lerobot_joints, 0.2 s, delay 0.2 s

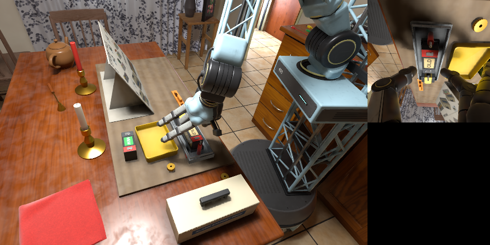R joints 0 38 38 120 -57 55 61, 564 185 112, 9 -36 -93, 96 29 -1, 57, tips 0 -41 176, 30 125 157, 0 39 178, -30 122 159. Torso joints 470. Camera 681 741 648, -10 -72 -68, -100 7 7
{"j1.pos": 0.5, "j2.pos": 38.0, "j3.pos": 38.5, "j4.pos": 119.9, "j5.pos": -57.2, "j6.pos": 54.6, "j7.pos": 61.4, "grip.pos": 37, "thumb_x.pos": 0.0, "thumb_y.pos": -41.2, "thumb_z.pos": 175.7, "index_x.pos": 30.3, "index_y.pos": 124.9, "index_z.pos": 156.6, "middle_x.pos": 0.0, "middle_y.pos": 39.2, "middle_z.pos": 178.2, "ring_x.pos": -30.3, "ring_y.pos": 122.2, "ring_z.pos": 159.2, "t1.pos": 470.4}

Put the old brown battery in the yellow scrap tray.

{"j1.pos": -1.4, "j2.pos": 41.6, "j3.pos": 35.5, "j4.pos": 119.7, "j5.pos": -60.5, "j6.pos": 52.5, "j7.pos": 64.5, "grip.pos": 26, "thumb_x.pos": 0.0, "thumb_y.pos": -31.2, "thumb_z.pos": 175.7, "index_x.pos": 30.3, "index_y.pos": 124.8, "index_z.pos": 156.7, "middle_x.pos": 0.0, "middle_y.pos": 28.3, "middle_z.pos": 178.2, "ring_x.pos": -30.3, "ring_y.pos": 124.2, "ring_z.pos": 157.3, "t1.pos": 470.4}
